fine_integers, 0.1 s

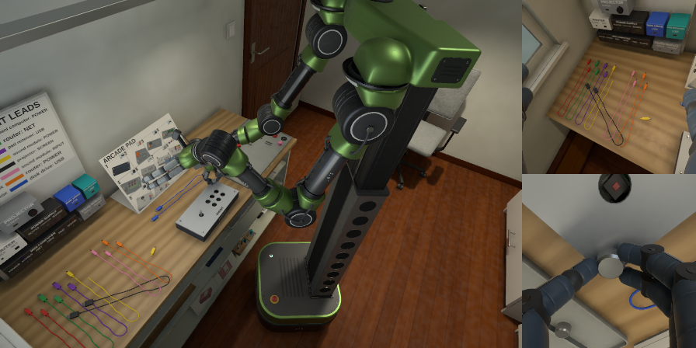R 483 -225 63, 2 -1 -100, 92 39 1, 15, tips 0 -17 145, 12 15 146, -12 15 145. L 597 166 522, 85 5 -53, -16 -93 -34, 126, tips 0 75 145, 12 -75 147, -12 -74 146. Base. Camera 372 811 1184, -8 -69 -72, -100 4 7
48280,-22525,6335,17294,26004,21,1528,0,-1704,14470,1152,1530,14570,-1152,1539,14494,59737,16584,52204,-25225,4504,-13906,12610,0,7514,14529,1151,-7450,14661,-1152,-7433,14612,0,0,0

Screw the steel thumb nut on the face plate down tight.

48335,-22423,6454,25025,18941,56,73,0,-294,13924,1151,537,14196,-1152,837,14231,59755,16585,52192,-25223,4509,-13898,12610,0,7453,14517,1151,-7444,14667,-1152,-7427,14617,5,-4,-2
